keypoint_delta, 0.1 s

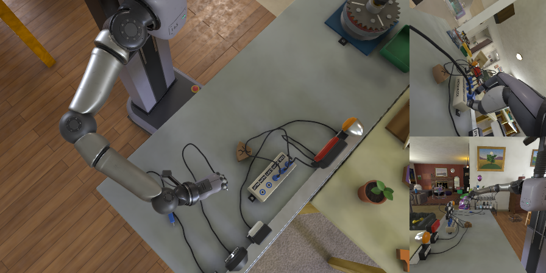R 64 957 123, 47 88 7, 79 -46 41, 3, tips 12 27 105, 13 48 106, 5 38 53, -9 35 47. Base. Camera 1937, 1 96 27, 100 -1 0

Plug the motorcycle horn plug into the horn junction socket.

R533490488501496532496499517t502516494i503483493m500500500r499500500
